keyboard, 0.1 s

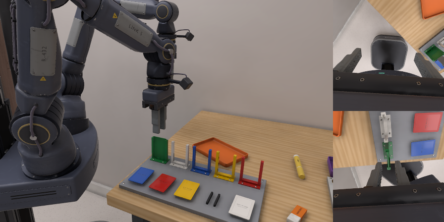R -21 285 678, 0 100 0, -45 -1 -89, 26. L 0 177 899, 0 100 0, 21 0 -98, 110. Camera 409, 0 33 95, 100 0 0

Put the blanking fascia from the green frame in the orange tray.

R> f2
